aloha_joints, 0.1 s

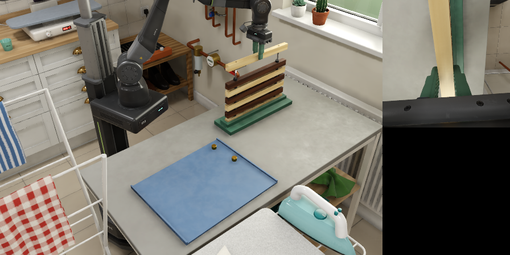R joints -40 38 60 -3 82 -31, 551 314 319, 3 -4 -100, -95 31 -5, 21. Torso joints 509. Base. Camera 1261 -1156 1146, -48 64 -60, 82 57 -4
[-0.701, 0.663, 1.046, -0.053, 1.431, -0.543, 0.19, 0.509, 0.000, 0.000, 0.000]

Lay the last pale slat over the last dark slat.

[-0.702, 0.666, 1.049, -0.053, 1.425, -0.542, 0.00, 0.509, 0.000, 0.000, 0.000]
